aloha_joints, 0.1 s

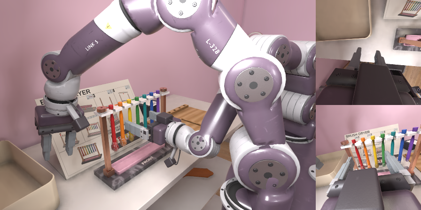R joints -70 16 54 77 73 -79 -31, 414 171 221, 100 0 0, 0 -100 0, 94. L joints 29 16 14 91 1 44 -39, 467 411 204, 24 12 -96, -16 -97 -16, 42. Torso joints 634. Base. Camera -13 567 486, 63 -70 -35, -75 -67 -1
[0.502, 0.277, 0.246, 1.588, 0.013, 0.759, -0.687, 0.45, -1.222, 0.281, 0.944, 1.341, 1.277, -1.384, -0.543, 1.00, 0.634, 0.000, 0.000, 0.000]

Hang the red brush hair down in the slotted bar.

done
